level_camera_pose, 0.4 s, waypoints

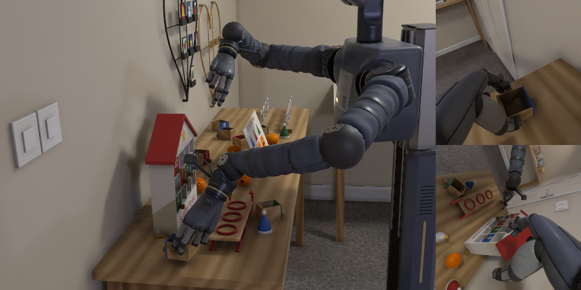R -18 355 1677, -42 91 -3, 7 0 -100, 73, tips 15 3 125, 24 90 126, 6 91 126, -10 41 66, -21 39 59. L -109 619 1231, -40 91 14, 33 0 94, 45, tips 15 -14 124, 24 -74 125, 6 -74 125, -10 -41 63, -21 -40 57. Base. Camera 667, -1 29 96, 100 4 0
R495589669458591497507500400073t500500500i500500500m500500500r500500500l500500500 L473655558460591514533500594045t500500500i500500500m500500500r500500500l500500500 B500500500

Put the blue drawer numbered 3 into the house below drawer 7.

R496589669458591497507500400073l500500499 L472649558466591524557500582031t501482497i499509498m500510498r500500496l500500498
